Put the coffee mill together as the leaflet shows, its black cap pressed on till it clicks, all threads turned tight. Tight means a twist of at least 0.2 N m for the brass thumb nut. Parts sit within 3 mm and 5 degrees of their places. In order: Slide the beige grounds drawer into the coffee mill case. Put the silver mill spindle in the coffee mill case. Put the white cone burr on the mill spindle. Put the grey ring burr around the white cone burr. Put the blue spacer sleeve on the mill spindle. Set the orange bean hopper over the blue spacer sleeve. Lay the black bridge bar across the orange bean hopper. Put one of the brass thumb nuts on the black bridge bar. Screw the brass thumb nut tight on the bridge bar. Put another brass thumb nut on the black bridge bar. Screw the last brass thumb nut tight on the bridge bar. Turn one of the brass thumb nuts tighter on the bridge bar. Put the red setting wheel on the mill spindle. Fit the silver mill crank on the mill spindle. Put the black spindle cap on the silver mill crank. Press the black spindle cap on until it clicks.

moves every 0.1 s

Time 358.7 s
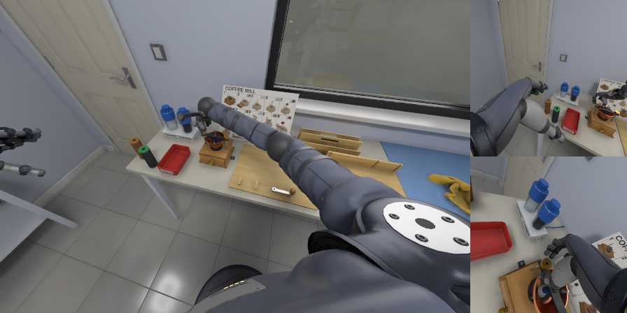C549 R461629404500600501456500590038t514520625i524573625m506573626r490540566l479539560e536585333 L383568313553565554550528418096t515512623i521394624m504394625r487393622l472396602e377595205 E476549

R501500500500482501500
R501500500500483501500
R500500500500489500500
hold
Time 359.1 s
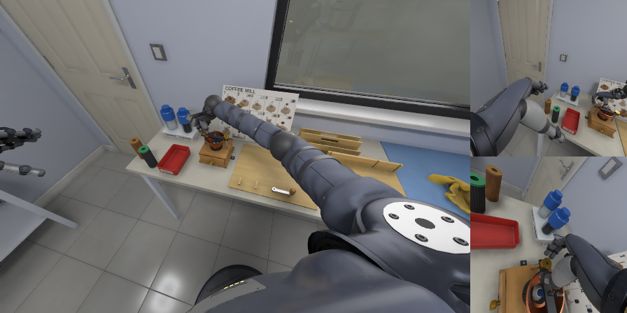C549 R461629404500600501436499577038t514520625i524573625m506573626r490540566l479539560e538584334 L383568313553565554550528418096t515512623i521394624m504394625r487393622l472396602e376595205 E476549

R500499500
hold
Rt501506500i500496500m500495500
hold
